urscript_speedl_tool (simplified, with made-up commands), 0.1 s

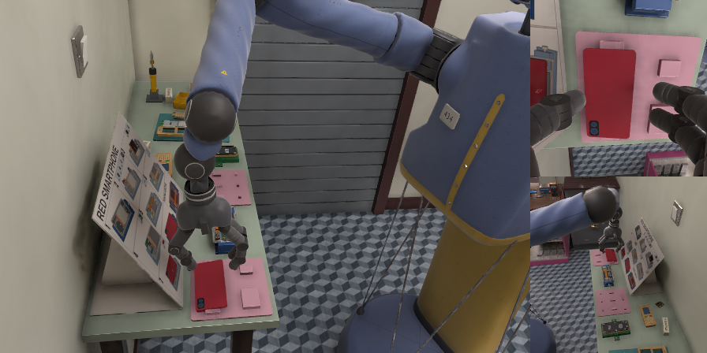R -67 728 730, 12 99 2, 98 -12 12, 68, tips 0 -46 173, 15 45 175, -15 45 175. Camera 800, 4 56 83, 100 -7 0

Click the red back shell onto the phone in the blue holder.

speedl(in_tool([-0.027, -0.025, 0.060, -0.09, 0.01, -0.03]), a=5)
rq_move(141)
set_thumb([0.000, 0.000, 0.000])
set_index([0.000, 0.000, 0.000])
set_middle([0.000, 0.000, 0.000])
